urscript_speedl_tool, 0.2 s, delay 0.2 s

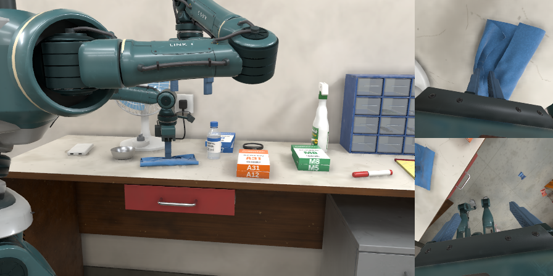R -42 75 906, 0 100 0, 72 0 -69, 110. L -139 345 1251, -2 99 10, 15 10 -98, 18. Base. Camera 469, 0 22 98, 100 -1 0

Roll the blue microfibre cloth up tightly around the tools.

speedl(in_tool([0.000, 0.000, 0.000, 0.00, 0.00, 0.00]), a=5) # right
rq_move(0) # right
speedl(in_tool([-0.003, -0.016, 0.003, -0.16, 0.01, 0.00]), a=5) # left
rq_move(224) # left
set_base([0.000, 0.000, 0.00])
